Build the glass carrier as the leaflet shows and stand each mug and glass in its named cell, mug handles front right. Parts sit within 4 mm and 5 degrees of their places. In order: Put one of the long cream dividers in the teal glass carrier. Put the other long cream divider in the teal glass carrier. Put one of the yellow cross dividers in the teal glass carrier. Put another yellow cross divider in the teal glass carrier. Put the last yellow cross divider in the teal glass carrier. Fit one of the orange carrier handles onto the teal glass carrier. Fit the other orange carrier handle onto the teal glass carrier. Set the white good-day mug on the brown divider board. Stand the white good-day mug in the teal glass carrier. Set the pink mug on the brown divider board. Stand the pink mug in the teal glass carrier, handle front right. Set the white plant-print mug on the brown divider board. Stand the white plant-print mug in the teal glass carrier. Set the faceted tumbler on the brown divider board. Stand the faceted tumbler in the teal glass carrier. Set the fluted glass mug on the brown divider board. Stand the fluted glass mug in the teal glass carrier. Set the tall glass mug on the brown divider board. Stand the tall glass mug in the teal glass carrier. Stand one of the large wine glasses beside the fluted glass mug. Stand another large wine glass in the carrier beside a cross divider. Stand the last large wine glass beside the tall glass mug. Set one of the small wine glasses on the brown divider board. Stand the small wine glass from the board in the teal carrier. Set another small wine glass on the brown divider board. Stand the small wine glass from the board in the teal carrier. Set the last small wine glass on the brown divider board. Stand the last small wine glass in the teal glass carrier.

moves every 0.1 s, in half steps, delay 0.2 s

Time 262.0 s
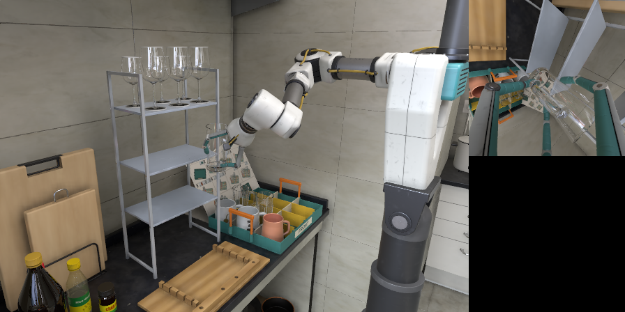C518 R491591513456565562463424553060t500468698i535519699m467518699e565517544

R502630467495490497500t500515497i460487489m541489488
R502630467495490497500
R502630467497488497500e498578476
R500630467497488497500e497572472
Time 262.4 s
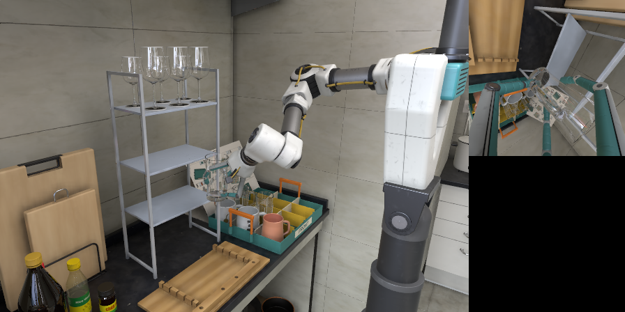C518 R491612508455568558459426553060t500468698i535519699m467519699e564533541

R500628467495488497500t500513497i459488488e508586473
R502628467495490497500e525604476
R503628469496490499500e539618474
R502622475496492499500m541490488e538608468
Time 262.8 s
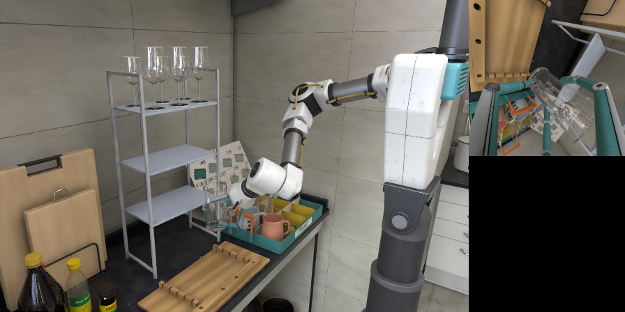C518 R491636503453570554453428552060t500468698i535519699m467519699e565548535

R502612483498494500500e542602470
R502584489e533574474
R503558493t500512498i458489488m541490488
R499526496
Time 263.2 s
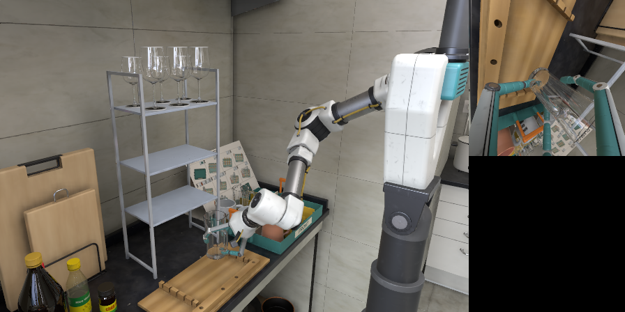C518 R491658499451571550451430551060t500468698i535519699m468519699e571566530

R501510498
Rt500511498m540491489
hold
hold
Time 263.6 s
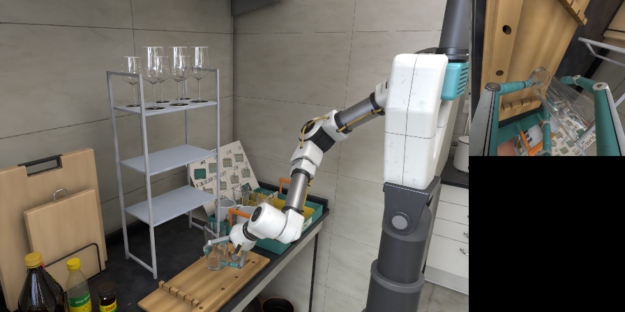C518 R491664499451571550451430551060t500468698i535520699m467519699e572569528

Ri458490487m541491488
Rt501510498
R500496498i457491487m540491488
hold
Rt501510498m540491489
Rt501510498
Rt501510498
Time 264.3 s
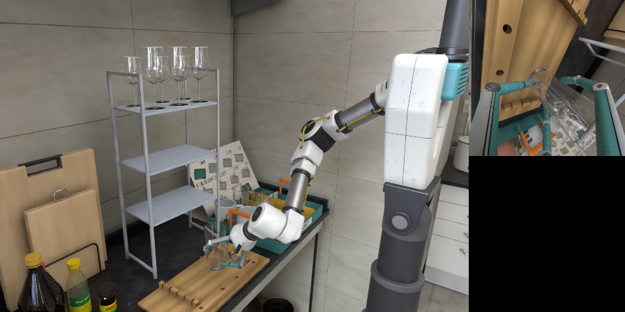C518 R491664499451571550451430551060t500468698i535521699m467519699e572569528

Rt501510498
Rt501510498
R501502498t501510498
R501512498504498501500e510518491
R503520497505498503500t501509498e516528488
R503522497505498503500t501509498e520532487
R501516498t501509498e514524490
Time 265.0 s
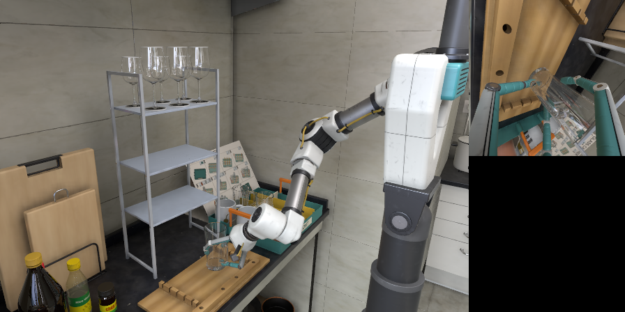C518 R491666499450570551451429550060t500468698i535521699m467519699e574571527

Rt501509498
Rt501509498
Rt501509498
Rt501509498
